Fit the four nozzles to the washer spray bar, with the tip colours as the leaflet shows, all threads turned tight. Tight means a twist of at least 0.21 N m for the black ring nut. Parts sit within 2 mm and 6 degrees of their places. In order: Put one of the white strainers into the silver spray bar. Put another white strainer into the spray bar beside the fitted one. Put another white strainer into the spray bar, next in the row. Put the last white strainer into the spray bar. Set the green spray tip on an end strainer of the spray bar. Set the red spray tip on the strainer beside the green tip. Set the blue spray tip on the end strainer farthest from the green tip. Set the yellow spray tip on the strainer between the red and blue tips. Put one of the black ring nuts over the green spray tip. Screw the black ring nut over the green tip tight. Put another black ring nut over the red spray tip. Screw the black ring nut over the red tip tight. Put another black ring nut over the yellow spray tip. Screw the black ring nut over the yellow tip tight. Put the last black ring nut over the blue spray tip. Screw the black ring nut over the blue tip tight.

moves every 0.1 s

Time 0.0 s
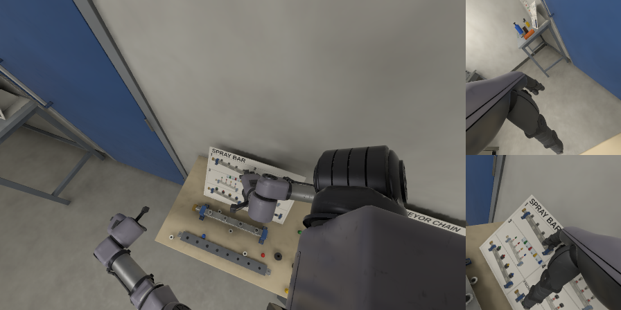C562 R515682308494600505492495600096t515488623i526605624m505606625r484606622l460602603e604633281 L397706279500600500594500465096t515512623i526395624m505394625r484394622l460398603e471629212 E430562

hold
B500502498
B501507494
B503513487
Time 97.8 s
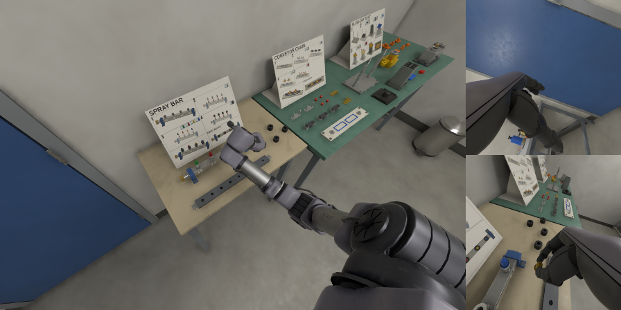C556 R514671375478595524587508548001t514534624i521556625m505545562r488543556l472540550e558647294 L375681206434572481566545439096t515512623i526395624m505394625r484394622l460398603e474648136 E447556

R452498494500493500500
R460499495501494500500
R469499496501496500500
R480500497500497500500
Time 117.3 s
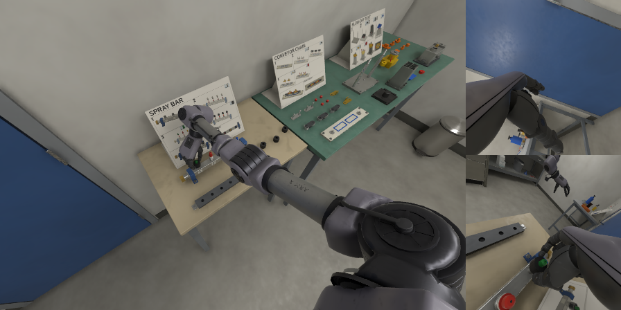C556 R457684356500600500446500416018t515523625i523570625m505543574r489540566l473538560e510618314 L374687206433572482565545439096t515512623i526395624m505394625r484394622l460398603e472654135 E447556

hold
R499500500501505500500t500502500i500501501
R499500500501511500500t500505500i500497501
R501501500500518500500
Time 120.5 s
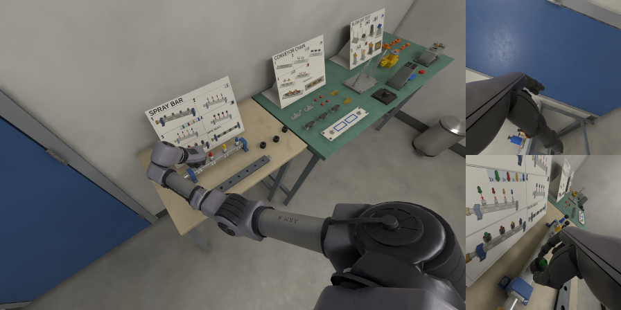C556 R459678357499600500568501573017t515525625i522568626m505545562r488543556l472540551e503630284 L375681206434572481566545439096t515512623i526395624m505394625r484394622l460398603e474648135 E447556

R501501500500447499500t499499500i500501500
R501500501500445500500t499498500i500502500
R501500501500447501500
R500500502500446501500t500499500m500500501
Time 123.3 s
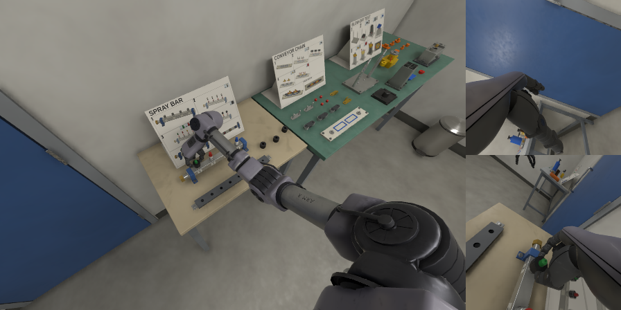C556 R458678357501600500408501461012t513527624i522566625m505543571r489540563l473538557e528633307 L375681206434573482566545439096t515512623i526395624m505394625r484394622l460398603e474648135 E447556

R500500500500553501500t504521494i498481494m500500497l500500498
R500500500500553501500m500500497r500500497l500500498
R500500500501552500500t505520494m500500497r500501497l500500498
R501500500501552500500t506518495i499484495m500500497l500501498
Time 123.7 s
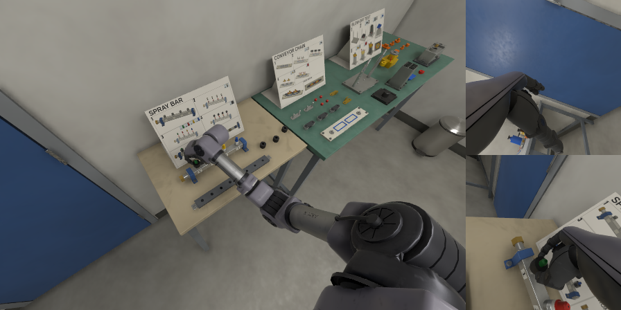C556 R459678357500600499407501537012t512527624i522565625m505543567r488541559l473538554e534644292 L375681206434573481566545439096t515512623i526395624m505394625r484394622l460398603e474648135 E447556

R501500500501553500500t506515496i499487496m500500497r500501497l500501498
R500500500501554499500t506513497i499489496m500500497r500501498l500501498
R500500499501554499500t505511498i499490497m500501498r500501498l500501498
R500500499501553499500t504510498i499491497r500501499
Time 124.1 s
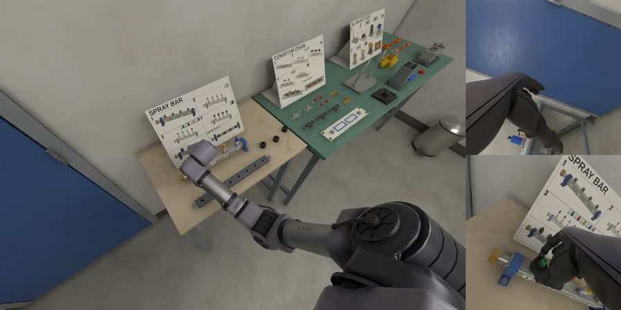C556 R459678357499600499460501592013t514527624i522566625m505544564r488542556l473539552e525646279 L375681206434572481566545439096t515512623i526395624m505394625r484394622l460398603e474648136 E447556

R499500499501553499500i499490497m500501499l500501499
R499500499500552498500t503511497m500501499
R499500499500553498500
R498500499500552498500
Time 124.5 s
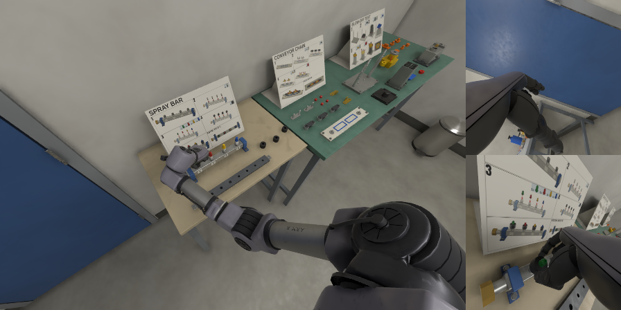C556 R459678357499600499537501593014t513527624i522566625m505545563r488543556l472540551e511638279 L375681206434572481566545439096t515512623i526395624m505394625r484394622l460398603e474648136 E447556

R499500499500550498500t504514497i499488497
R499499499500545499500t505515496i499487496
R499499499500536499500t505516496i499486496
R500499499500521499500
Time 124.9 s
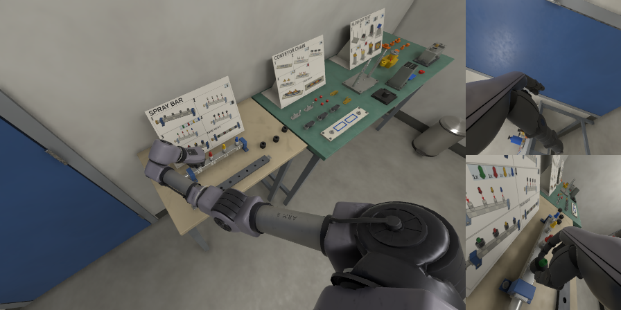C556 R459678356499600501586501551013t513527624i522566625m505545562r488543556l472540551e498623288 L375681206434572481566545439096t515512623i526395624m505394625r484394622l460398603e474648136 E447556

R500499500499507499500t505514497i499487496
hold
Rt504513497i499488496
R500500500500498499500t503510498i499491498
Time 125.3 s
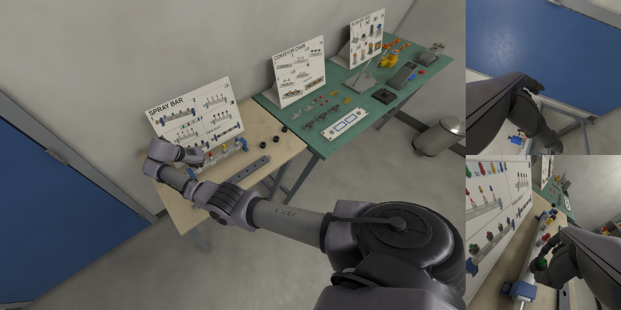C556 R459678356500600500589500546013t514527624i522566625m505545562r488543556l472540551e496620290 L375681206434572481566545439096t515512623i526395624m505394625r484394622l460398603e474648135 E447556

R500499501500487499500t501503499i500497499
R500499501500474500500t500499500i500501500
R500500501500461500500
R500500501500451500500
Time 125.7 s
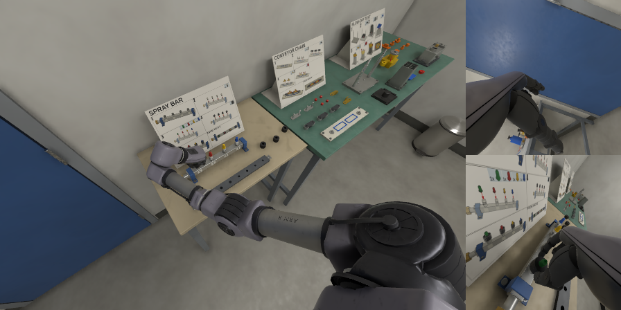C556 R459678357500600500568500574016t514525624i522568625m505545562r488543556l472540551e503630284 L375681206434573481566545439096t515512623i526395624m505394625r484394622l460398603e474648135 E447556

R501501500500447500500t500500499i500501500
R501501501500447500500t500499500
R500501501500447500500t500499500i500501500
R500500502500446501500
